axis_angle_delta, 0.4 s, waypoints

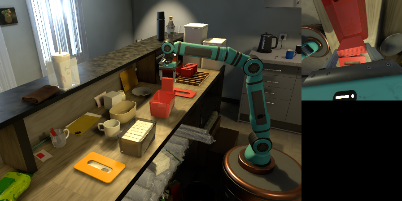R 711 225 203, 0 -1 -100, 99 13 0, 81. Base. Camera 90 1648 774, 42 -80 -43, -89 -46 -2

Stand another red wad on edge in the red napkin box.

position: -1.7 14.4 0.0; rotation: 0.06 0.10 0.99 2.2; gripper: 7.9
base: 0.0 0.0 0.0
